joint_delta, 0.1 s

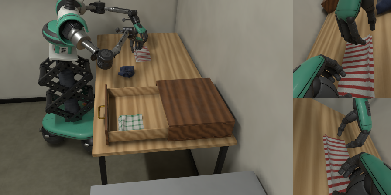R joints 65 54 -56 119 67 -65 11, 490 -98 73, 1 2 -100, 68 74 2, 37, tips 15 21 124, 21 74 126, 4 73 125, -12 74 122, -27 75 109. L joints 86 38 -76 92 88 -58 -15, 562 35 73, 0 -1 -100, -43 90 -1, 38, tips 15 -20 124, 21 -73 125, 4 -73 126, -13 -74 121, -27 -76 109. Torso joints 191. Base. Camera 68 -1866 967, 23 77 -59, 96 -27 2

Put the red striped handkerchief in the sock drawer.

R513474498446577499365501t500500500i500500500m500500500r500500500l500500500 L508442506397580464335501t500500500i500500500m500500500r500501500l500500500 B500500500
